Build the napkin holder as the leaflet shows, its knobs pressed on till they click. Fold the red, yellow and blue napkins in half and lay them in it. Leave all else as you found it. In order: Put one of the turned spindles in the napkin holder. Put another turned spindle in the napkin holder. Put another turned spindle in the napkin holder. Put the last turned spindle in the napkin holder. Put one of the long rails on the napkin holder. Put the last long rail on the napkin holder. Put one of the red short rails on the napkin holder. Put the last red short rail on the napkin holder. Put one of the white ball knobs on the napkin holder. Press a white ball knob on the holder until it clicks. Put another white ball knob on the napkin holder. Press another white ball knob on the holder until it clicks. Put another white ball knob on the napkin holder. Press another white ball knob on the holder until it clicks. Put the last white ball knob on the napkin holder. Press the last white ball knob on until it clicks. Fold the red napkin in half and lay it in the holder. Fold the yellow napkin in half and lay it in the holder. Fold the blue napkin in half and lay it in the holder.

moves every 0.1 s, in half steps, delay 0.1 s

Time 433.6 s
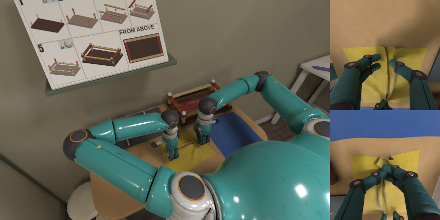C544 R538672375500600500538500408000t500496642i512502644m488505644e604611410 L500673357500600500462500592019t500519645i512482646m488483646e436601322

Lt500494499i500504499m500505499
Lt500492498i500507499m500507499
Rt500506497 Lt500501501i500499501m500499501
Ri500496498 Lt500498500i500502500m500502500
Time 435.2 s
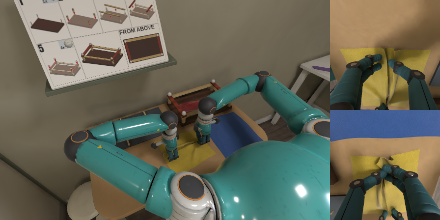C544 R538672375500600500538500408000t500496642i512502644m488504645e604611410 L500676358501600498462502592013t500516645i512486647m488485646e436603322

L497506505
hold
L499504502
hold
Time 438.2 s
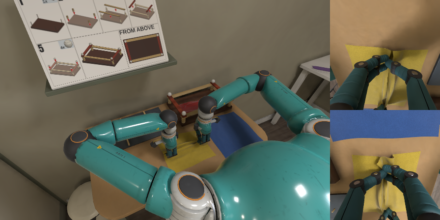C544 R538670375500600500538500408000t500496642i512502644m488504645e604610410 L500674358501600499462502592000t500509644i512500645m488499645e435602321

R500488500 L500478500
R500490500 L500480500
R500492500 L501484498501500502500
R500494500 L499490498
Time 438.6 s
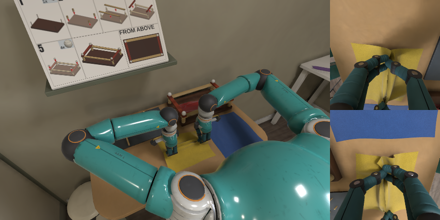C544 R538668375500600500538500408000t500496642i512502644m488504645e605609410 L500670358500600499462501592000t500509644i512500645m488499645e436600321

hold
hold
L500500500
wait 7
R498492501 L500490500
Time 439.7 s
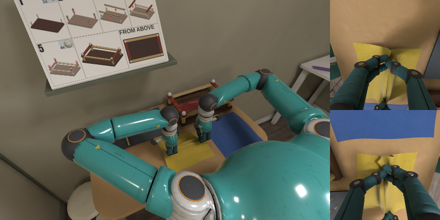C544 R538668375500600500538500408000t500496642i512502644m488504645e605608410 L500669358500600500462500592000t500509644i512500645m488499645e436599321

R498480501 L500480500
R498466501500498500500 L501468498501498498500
R501458502 L501458498
R499452504500498500500 L501452498500498500500
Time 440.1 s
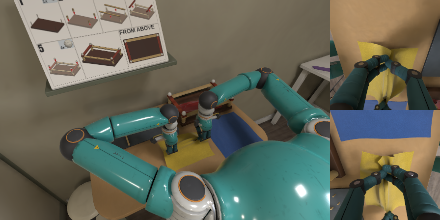C544 R538663375500600500539500408000t500496642i512502644m488504645e605605409 L500664357501600500461500592000t500509644i512500645m488499645e435596319

R499448504 L501448498e504466493
R502448506 L504448501
R506450507500498500500 L507450504500498500500
R509454512 L511454510
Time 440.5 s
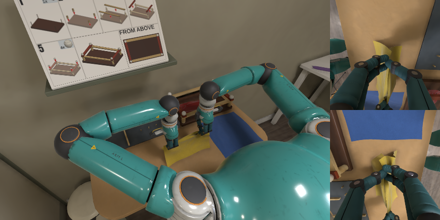C544 R538653376500600500540500408000t500496642i512502644m488504645e605600409 L500654357500600500460500592000t500509644i512500645m488499645e436591318

R513454519502498499500 L517454516
R524454529 L526454526502500501500
R533454537502500501500 L533454537
R540458543504500501500 L538458544504500501500
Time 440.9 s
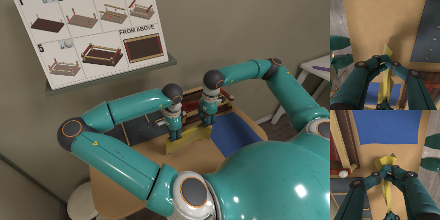C544 R542642381500600501541501409000t500496642i512502644m488504645e612594409 L505643362500600501460498591000t500509644i512500645m488499645e441586325

R545464546504500501500 L543466546505500503500
R548472547505500503500 L548474547505500503500
R550480549507500502500 L550478549505500503500
R551484551506500500500 L551484551507500502500e550484549
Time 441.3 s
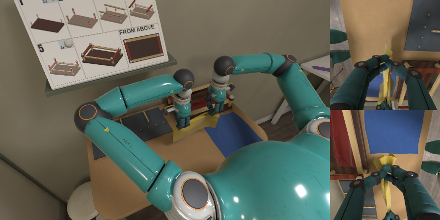C544 R552634391498600505541505409000t500496642i512502644m488504645e625592408 L514636372498600504460495591000t500509644i512500645m488499645e450583337

R553486552506500500500e565492487 L553486550507500502500e552484546
R553488552507500502500 L553486550507500502500e552484542
R553486550507500502500 L553486550507500502500e556486541
R553488550507500502500 L551488553507500502500
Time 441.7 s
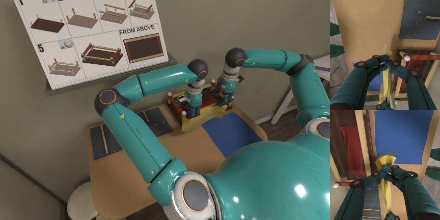C544 R563631403496599509541510409000t500496642i512502644m488504645e639591405 L525632383496600509460490591000t500509644i512500645m488499645e462580347

R551488553507500502500 L550488555507500502500
R545490554507500502500 L543492555509500504500
R539492554509500504500 L537492554511500503500
R531494548509502504500 L531494548511500503500
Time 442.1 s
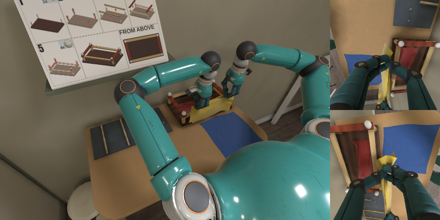C544 R573629414494599514541516410000t500496642i512502644m488504645e650591402 L535630395493599514460484590000t500508644i512500645m488499645e474579354

R525496541509500502500t500506498 L523496539509500504500
R519498532507500502500 L516498531507500502500
R512498522505500503500 L512498522504500501500i500505498
R505498511t500506497 L507498511
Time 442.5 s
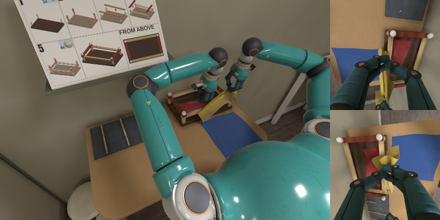C544 R578628423491598520540521411000t500496643i512502644m488505645e654592400 L540629404491598519460479589000t500506643i512502644m488501644e480578357

R501498504502500499500i500495498m500493497 L501498504t500493497
L498500501502500499500i500504497
hold
hold
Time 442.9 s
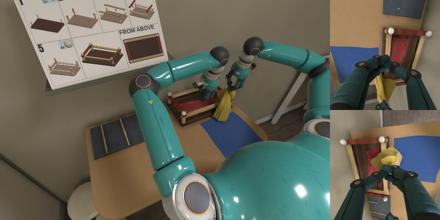C544 R578628424491597521540523411000t500496643i512502644m488505645e654592400 L540629405491597521461478589000t500506643i512501644m488501645e480578357

Lt500499500i500501500m500501500
Lt500503501i500497501m500497501
Lt500503501i500497502
hold
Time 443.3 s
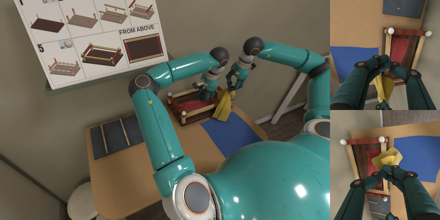C544 R578628424491597521540523411000t500496643i512502644m488505645e654592400 L540629405491597521460478589000t500507643i512500645m488499645e480578357

Li500498501
hold
hold
Li500501500
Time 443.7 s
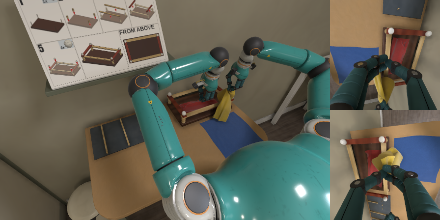C544 R578628424491597521540523411000t500496643i512502644m488505645e654592400 L540629405491597521460478589000t500509644i512498646m488498646e480578357

Lt500497499i500503499m500503499
Lt500493497i500506497m500506497
Lt500491496i500507496m500507496
Lt500498499i500501499m500501499
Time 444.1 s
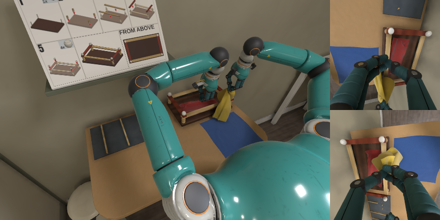C544 R578628424491597521540523411000t500496643i512502644m488505645e654592400 L540629405491597521460478589000t500507643i512500645m488500645e480578357

Lt500502501i500499501m500499501
hold
hold
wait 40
R499496498498500501500 L499500496i500499500m500499500
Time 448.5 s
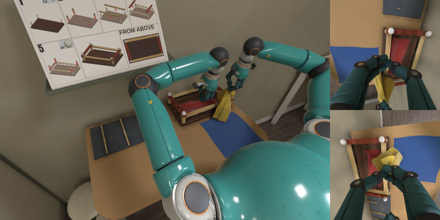C544 R578628424491597521540523411000t500496643i512502644m488505645e654592400 L540629405491597521460478589000t500509644i512498646m488498646e480578357

R500490494 L496500493t500509501i500490501m500490501
R502484491498500499500 L491500490498500499500t500522502i500477501m500480501
R503478489 L488502487t500528501i500472501m500467501
R500476485496500499500 L487502483498500499500t500523500i500473500
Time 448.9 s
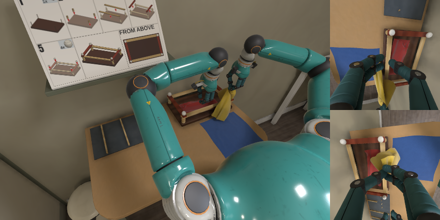C544 R579625422492598519540521411000t500496643i512502644m488505645e654591400 L539629403492598520460479589018t500521646i512486647m488487647e478578356

R500474484495500497500 L484502479496500499500i500481500m500480500
R497474480495500497500 L481504476496500499500t500505500i500489499
R492478479495500497500 L478504473496500499500
R485482473493500498500 L473504470495500497500
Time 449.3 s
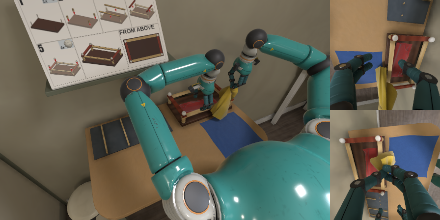C544 R578619418493599516540517410000t500496643i512502644m488505645e651588400 L535630397492598517460481590059t500539645i512463647m488463647e473579353

R479486466e477486506 L471504468495500497500
R471488460495500497500e474474503 L468504465493500498500
R467488455493500498500e473468501 L463504462493500498500
R465488455493500498500 L456504460495500497500
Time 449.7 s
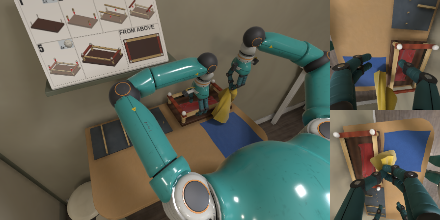C544 R573617409495599511540512409000t500496643i512502644m488505645e646584401 L528631389494599513460486590060t500539646i512462646m488462647e464580348

R464488458493500498500 L454504460496500499500
R462492458e462482506 L450506461494500500500
R459494461496500499500e461472500 L449504462
R454494460496500499500e456470499 L446504460496500499500
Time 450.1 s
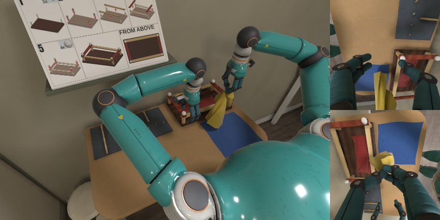C544 R566615401497600508541509409000t500496643i512502644m488505645e640581402 L519632382496599510460489591060t500539646i512462646m488462647e457581342

R449496457496500499500 L447504462495500497500
R444498459 L447504462495500497500
R444500461498500499500 L447504462496500499500
R444500461 L447504462496500499500
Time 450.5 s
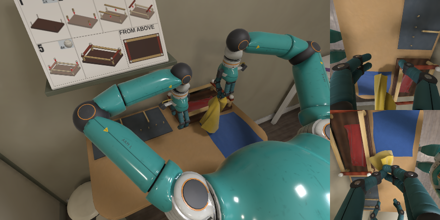C544 R553614391498600506541506409000t500496643i512502644m488505645e625575403 L506633372497600507460492591060t500539646i512462646m488462647e444583329

R442500461496500501500 L447504462494500500500
R442500461496500501500 L447504462496500499500e469500438
R444500461496500499500 L447504462496500499500
R444500461 L447504462495500497500
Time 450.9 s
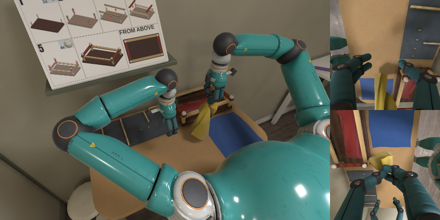C544 R542614383498600504541504409000t500496643i512502644m488505645e615574402 L496633365498600504460495591060t500539646i512462646m488462647e439584319

R444500461 L447506462495500497500
R442500461498500501500 L447504464496500499500
R443500463496500499500 L447504464496500499500
R445500465 L445506465
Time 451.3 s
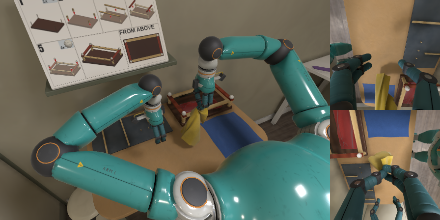C544 R529614374500600501540501409000t500496643i512502644m488505645e597572399 L483635356500600501460500591060t500539646i512462646m488462647e432586300

R448500468 L445508465
R453500471498500501500 L444508467
R456500474 L444508467
R457500476 L444508467
